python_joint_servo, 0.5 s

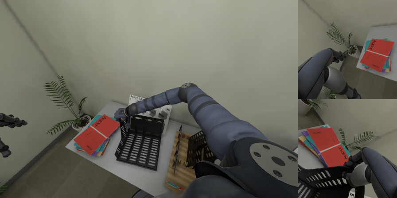R joints 77 26 -112 82 44 -20 30, 606 -37 1028, 25 -1 -97, 53 84 13, 0, tips 14 40 123, 23 52 125, 5 51 125, -10 43 56, -22 41 51. L joints 48 65 -22 127 64 -98 43, 469 310 1327, 0 0 -100, -100 0 0, 96, tips 15 12 123, 21 -106 124, 4 -106 125, -12 -107 122, -28 -104 102. Torso joints 938. Base. Head -26 43. Camera 125 -36 1654, 66 -32 -68, -43 -90 0
right.servo_j([1.339, 0.462, -1.960, 1.431, 0.770, -0.347, 0.518])
right.gripper.move(0.000)
right.move_thumb(0.014, 0.040, 0.123)
right.move_index(0.023, 0.052, 0.125)
right.move_middle(0.005, 0.051, 0.125)
right.move_ring(-0.010, 0.043, 0.056)
right.move_little(-0.022, 0.041, 0.051)
left.servo_j([0.840, 1.126, -0.383, 2.215, 1.123, -1.705, 0.744])
left.gripper.move(0.096)
left.move_thumb(0.015, 0.012, 0.123)
left.move_index(0.021, -0.106, 0.124)
left.move_middle(0.004, -0.106, 0.125)
left.move_ring(-0.012, -0.107, 0.122)
left.move_little(-0.028, -0.104, 0.102)
torso.move(0.938)
base.move(0.000, 0.000, 0.000)
head.move(-0.449, 0.752)

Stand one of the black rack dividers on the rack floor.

right.servo_j([1.328, 0.458, -1.959, 1.419, 0.765, -0.339, 0.517])
right.move_thumb(0.015, 0.038, 0.123)
right.move_index(0.023, 0.055, 0.125)
right.move_middle(0.005, 0.053, 0.125)
right.move_ring(-0.011, 0.042, 0.056)
right.move_little(-0.021, 0.041, 0.051)
left.servo_j([0.841, 1.125, -0.384, 2.214, 1.122, -1.706, 0.743])
